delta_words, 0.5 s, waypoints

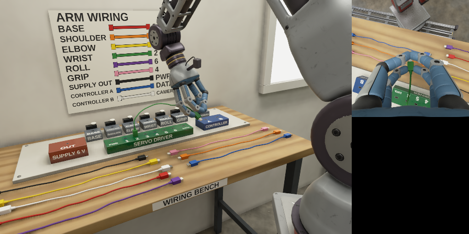R 61 226 690, 38 87 -31, -73 8 -68, 0, tips 18 -5 145, 18 5 145, -18 13 146, -18 -12 146. Camera 376, -1 34 94, 100 4 0

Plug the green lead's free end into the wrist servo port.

R left 83 up 71 away 96 tipaway 26 cw 10 tipleft 21t500525482i500464472m500458472r500540472
